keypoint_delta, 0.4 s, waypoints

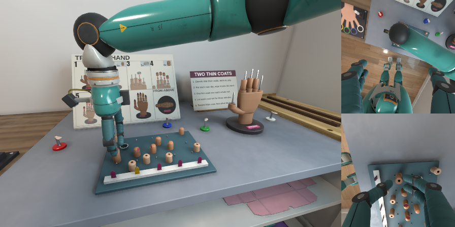R -136 203 299, -1 100 0, -23 0 97, 21, tips 0 -20 145, 12 18 147, -12 18 147. L -95 -143 228, 0 100 0, 88 0 47, 126, tips 0 75 145, 12 -74 147, -12 -74 147. Base. Head -28 22. Camera 263, 0 38 93, 100 0 0

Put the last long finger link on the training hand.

R501514500495499510500499490t500504500i500494500m500495500 L500500500500500500500501500 B500500500 E496496
